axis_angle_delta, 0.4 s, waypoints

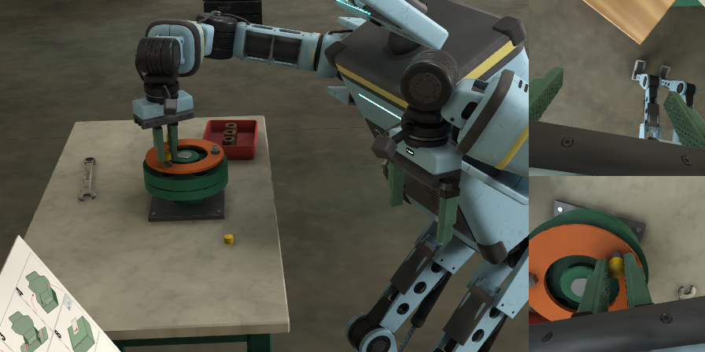R 550 -206 146, 0 0 -100, 100 9 0, 17. L 361 393 250, 0 0 -100, 0 -100 0, 110. Base. Camera 993 1224 817, -38 -82 -44, -90 43 -2

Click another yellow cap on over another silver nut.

right position: 0.0 -0.1 -0.6; rotation: -0.89 0.41 -0.19 0.2; gripper: 0.0
left position: 0.0 0.0 0.0
